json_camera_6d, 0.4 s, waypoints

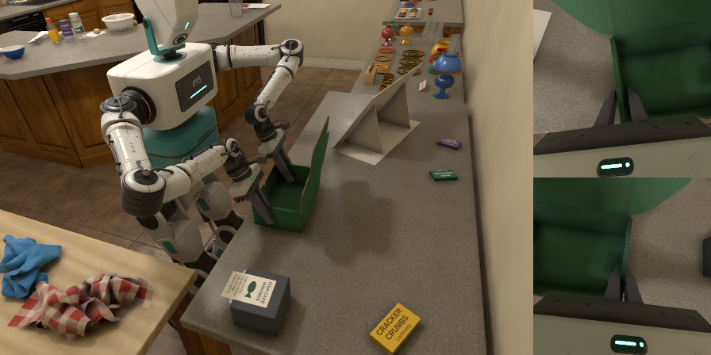R 11 126 1092, 48 78 39, -33 57 -75, 9. L 88 -5 1271, 47 79 39, -33 57 -75, 26. Base. Camera 781, -7 -81 -59
{"right": {"position": [0.011, 0.126, 1.092], "rotation": [0.810, -0.236, -0.537, -0.331, 0.573, -0.750], "gripper": 0.009}, "left": {"position": [0.088, -0.005, 1.271], "rotation": [0.816, -0.226, -0.531, -0.330, 0.573, -0.751], "gripper": 0.026}, "base": [0.000, 0.000, 0.000]}

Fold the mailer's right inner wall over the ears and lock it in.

{"right": {"position": [0.012, 0.130, 1.095], "rotation": [0.814, -0.226, -0.535, -0.332, 0.576, -0.747], "gripper": 0.008}, "left": {"position": [0.082, -0.029, 1.255], "rotation": [0.816, -0.225, -0.532, -0.330, 0.574, -0.749], "gripper": 0.026}, "base": [0.000, 0.000, 0.000]}
